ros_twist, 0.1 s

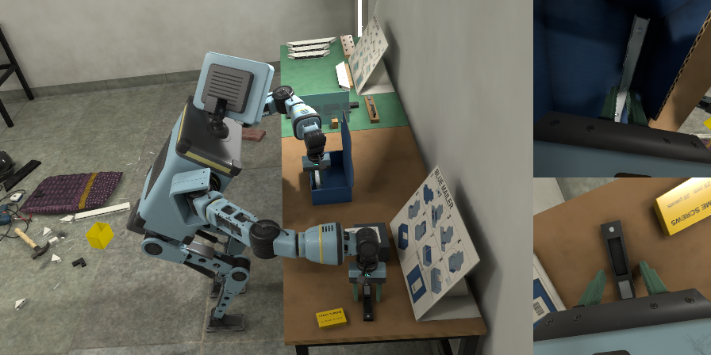R 617 -597 19, -3 -21 -98, -99 14 1, 58. L 522 -3 24, 0 -1 -100, -100 1 0, 17. Base. Camera 435 -1563 1326, -6 78 -63, 99 -2 -12

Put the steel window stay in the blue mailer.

right_twist: {linear: {x: 0.000, y: 0.000, z: 0.000}, angular: {x: 0.00, y: 0.00, z: 0.00}}
right_gripper: {position: 0.058}
left_twist: {linear: {x: 0.000, y: 0.000, z: -0.008}, angular: {x: 0.00, y: 0.00, z: 0.00}}
left_gripper: {position: 0.000}
cmd_vel: {linear: {x: 0.000, y: 0.000}, angular: {z: 0.00}}
